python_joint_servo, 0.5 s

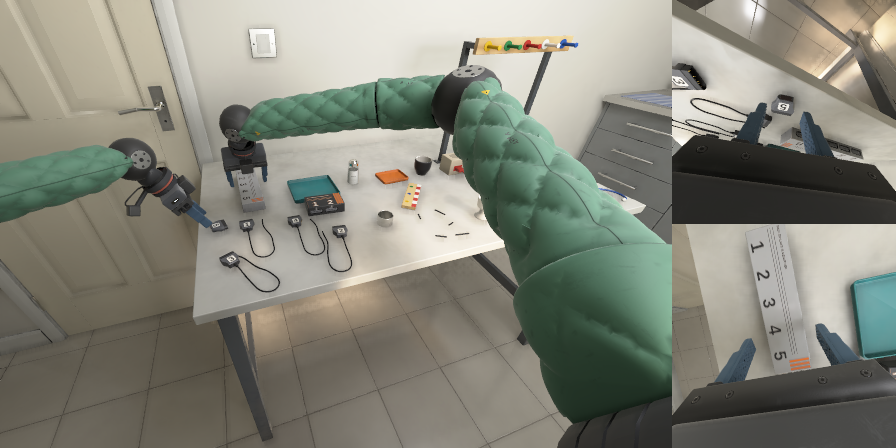R joints 103 29 -109 84 -100 66 62, 980 -121 76, 40 -3 -91, -7 -100 0, 85. L joints 92 34 -95 91 103 -60 -27, 867 20 50, 8 -46 -88, 99 17 0, 48. Torso joints 519. Camera 145 -36 493, 74 -33 -59, -41 -91 0
right.servo_j([1.791, 0.513, -1.897, 1.465, -1.737, 1.157, 1.080])
right.gripper.move(0.085)
left.servo_j([1.604, 0.595, -1.663, 1.596, 1.804, -1.046, -0.468])
left.gripper.move(0.048)
torso.move(0.519)

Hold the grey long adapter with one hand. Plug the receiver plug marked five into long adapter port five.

right.servo_j([1.760, 0.513, -1.902, 1.461, -1.762, 1.128, 1.093])
right.gripper.move(0.076)
left.servo_j([1.578, 0.586, -1.672, 1.594, 1.767, -1.019, -0.454])
left.gripper.move(0.042)
